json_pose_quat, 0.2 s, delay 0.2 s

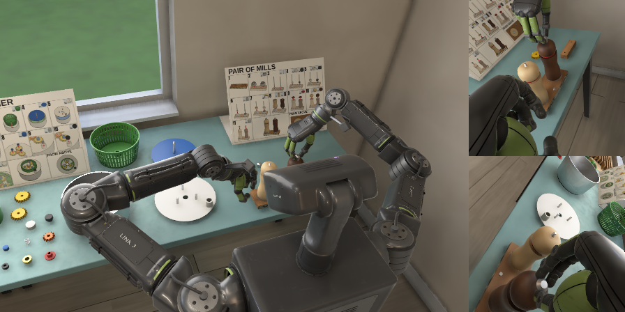R 514 -253 184, 0 -1 -100, 7 100 -1, 9, tips 15 35 123, 23 60 125, 6 58 124, -10 41 57, -22 41 52. L 370 -25 217, -28 -28 -92, -71 70 0, 13, tips 18 -27 107, 17 -67 108, 6 -44 74, -10 -40 66, -22 -39 59. Base. Camera -337 341 1079, 68 -29 -67, -34 -94 6
{"right": {"position": [0.514, -0.253, 0.184], "rotation": [0.002, -0.037, -0.999, 0.005], "gripper": 0.009, "thumb": [0.015, 0.035, 0.123], "index": [0.023, 0.060, 0.125], "middle": [0.006, 0.058, 0.124], "ring": [-0.010, 0.041, 0.057], "little": [-0.022, 0.041, 0.052]}, "left": {"position": [0.370, -0.025, 0.217], "rotation": [0.185, 0.380, -0.903, 0.076], "gripper": 0.013, "thumb": [0.018, -0.027, 0.107], "index": [0.017, -0.067, 0.108], "middle": [0.006, -0.044, 0.074], "ring": [-0.010, -0.040, 0.066], "little": [-0.022, -0.039, 0.059]}, "base": [0.000, 0.000, 0.000]}

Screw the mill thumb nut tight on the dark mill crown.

{"right": {"position": [0.512, -0.254, 0.179], "rotation": [0.003, -0.436, -0.900, 0.003], "gripper": 0.000, "thumb": [0.017, 0.050, 0.118], "index": [0.022, 0.052, 0.122], "middle": [0.006, 0.052, 0.122], "ring": [-0.010, 0.043, 0.055], "little": [-0.022, 0.042, 0.051]}, "left": {"position": [0.370, -0.026, 0.218], "rotation": [0.185, 0.380, -0.903, 0.075], "thumb": [0.017, -0.027, 0.106], "little": [-0.021, -0.039, 0.059]}}
